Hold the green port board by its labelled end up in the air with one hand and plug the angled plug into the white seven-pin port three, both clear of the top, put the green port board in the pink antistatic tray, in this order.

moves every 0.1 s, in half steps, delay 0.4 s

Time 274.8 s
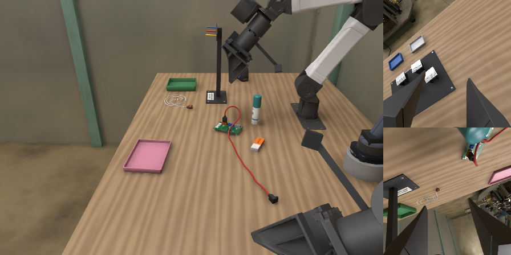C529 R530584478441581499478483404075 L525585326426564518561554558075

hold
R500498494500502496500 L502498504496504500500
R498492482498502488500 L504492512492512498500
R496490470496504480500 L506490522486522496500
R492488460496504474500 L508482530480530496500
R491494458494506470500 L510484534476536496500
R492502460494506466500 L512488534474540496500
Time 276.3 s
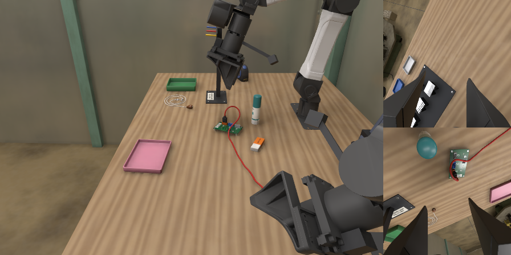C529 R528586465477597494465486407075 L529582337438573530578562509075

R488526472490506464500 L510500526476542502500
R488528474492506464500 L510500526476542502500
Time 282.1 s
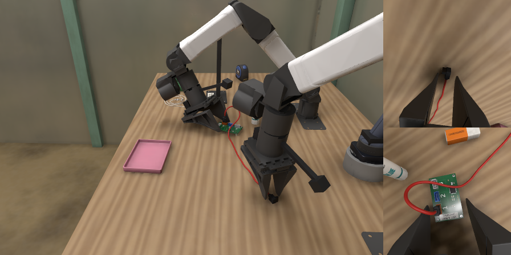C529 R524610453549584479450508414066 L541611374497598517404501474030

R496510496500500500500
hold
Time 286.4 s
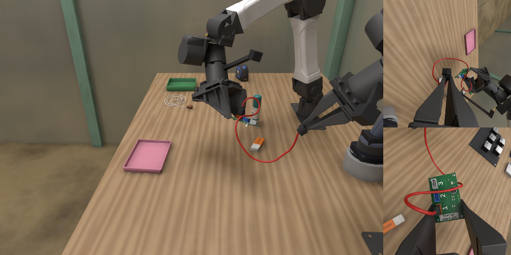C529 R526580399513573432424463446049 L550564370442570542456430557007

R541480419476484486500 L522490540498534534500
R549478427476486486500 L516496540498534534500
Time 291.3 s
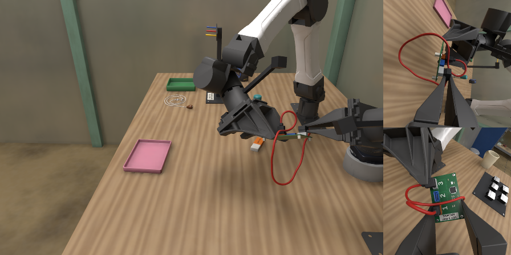C529 R541576374534549420425463445049 L554571376445550567507423563007

R528402508466484486500 L491582442458490497500
R522424504474488490500 L493562458468494498500
R518444502480492494500 L496544472476494498500
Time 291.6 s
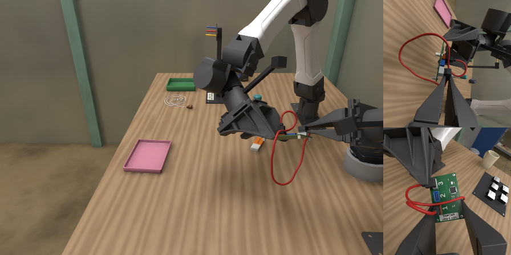C529 R541577374534550420425463445049 L554571376445549567507423563007

R512460500486494496500 L496528482484496500500
R510470500490494498500 L498518488488498500500
R508478500492496498500 L498510492494500500500
R506482500494496498500 L498506494
L498504496496500502500
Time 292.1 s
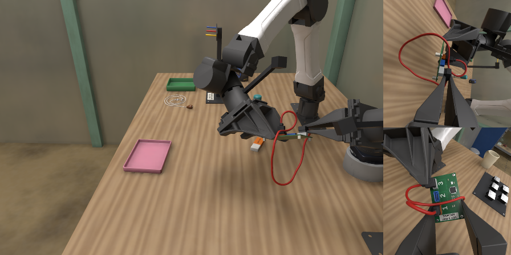C529 R541577374533550420425463446049 L554571376445549567507423563007

R506482500
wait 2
L498504496496500500510
L498504496496500500505
R506484500
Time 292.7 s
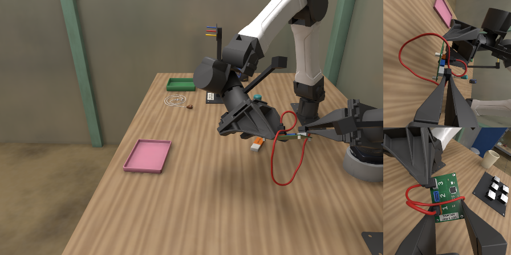C529 R541577374533550420425463445049 L554571376445549567507423563007

hold
hold
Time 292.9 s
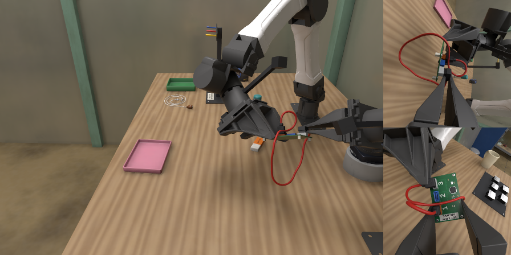C529 R541577374533550420425463445049 L554571376445550567507423563017

hold
L506492492502500500504
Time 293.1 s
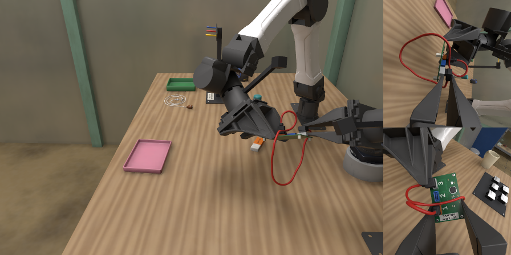C529 R541577374533550420425463445049 L554571376445550567507423563012

L514480488504498500500
L520476478504498500500
L520474472504498498500
L508488468498500500500
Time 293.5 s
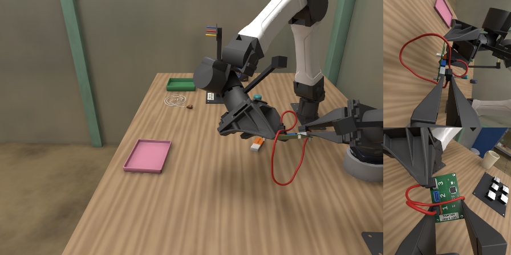C529 R541577374533550420425463445049 L554571376445550567507423563016

L494498466496500500529
L490500474
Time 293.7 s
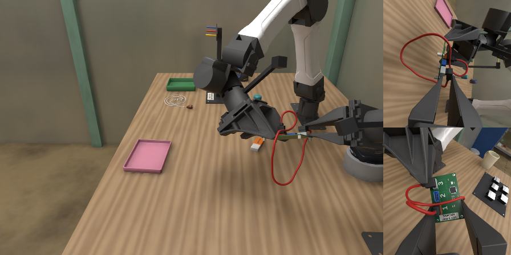C529 R541577374533550420425463445049 L555570375445549567507422563016

L494498486500500500500
hold
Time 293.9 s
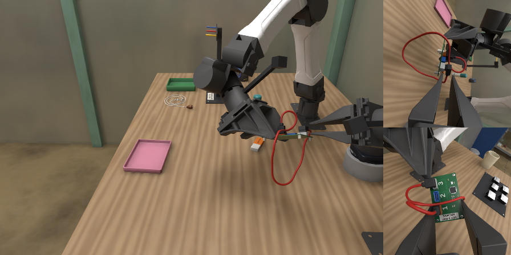C529 R541577374533550420425463445049 L557569373445550567506422562016

L498502498
L490502502500500500500
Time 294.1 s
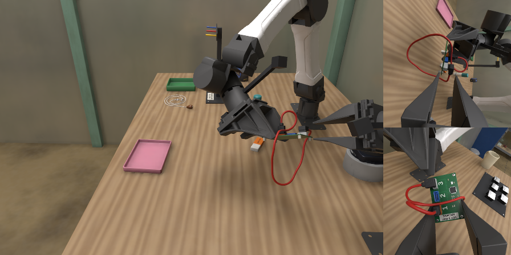C529 R541577374533550420425463445049 L556569370445550567507423564045

L482504510502500502500
L476510520500502502500
